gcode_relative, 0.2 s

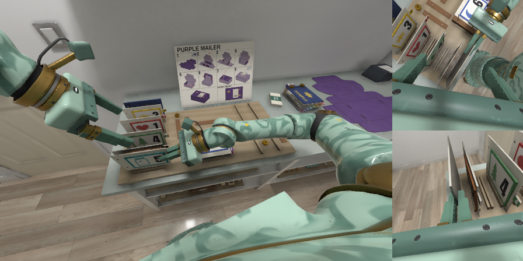R 383 0 113, 19 89 -41, 98 -19 4, 4. L 416 68 266, 8 -46 -88, -99 -17 0, 110. Base. Head -21 51. Camera 155 -27 504, 58 -22 -78, -36 -93 0

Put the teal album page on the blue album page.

T1 G91 G1 X-5.1 Y-30.6 Z31.5 A0.0 B0.0 C0.0 S0.3
